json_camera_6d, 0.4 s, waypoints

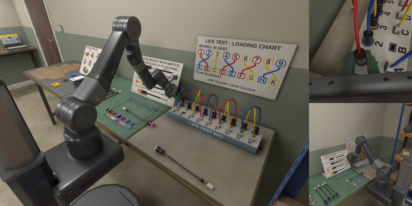R 175 -14 1054, 71 69 14, -31 49 -82, 22. Base. Camera 605, -2 -86 -51
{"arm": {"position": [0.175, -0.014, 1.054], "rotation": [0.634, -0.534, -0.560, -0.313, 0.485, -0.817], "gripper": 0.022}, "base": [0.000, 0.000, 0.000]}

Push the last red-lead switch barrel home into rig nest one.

{"arm": {"position": [0.176, -0.005, 1.060], "rotation": [0.635, -0.534, -0.559, -0.312, 0.485, -0.817], "gripper": 0.000}, "base": [0.000, 0.000, 0.000]}
